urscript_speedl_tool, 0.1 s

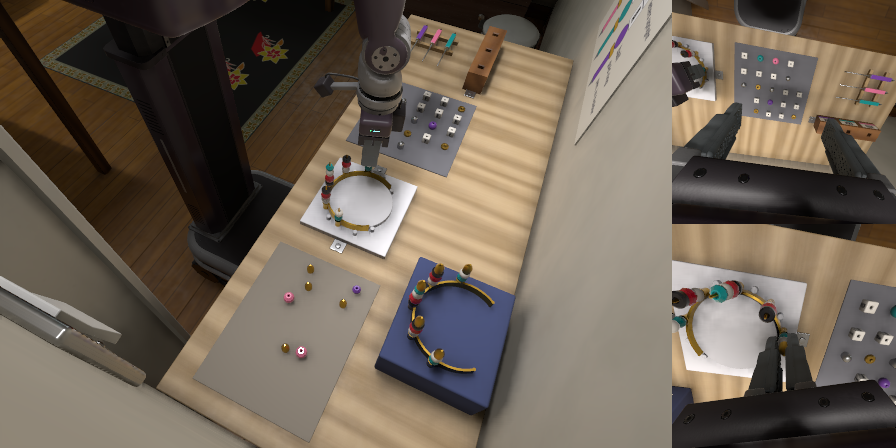R 76 552 503, -1 100 0, 11 1 99, 11. L 157 337 707, 0 100 0, 45 0 90, 94. Base. Camera 1398, 2 84 54, 100 -3 0

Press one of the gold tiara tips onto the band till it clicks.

speedl(in_tool([0.000, -0.004, -0.019, 0.00, 0.00, 0.00]), a=5) # right
rq_move(255) # right
speedl(in_tool([-0.004, 0.001, 0.002, 0.00, 0.00, 0.00]), a=5) # left
rq_move(0) # left
set_base([0.000, 0.000, 0.00])
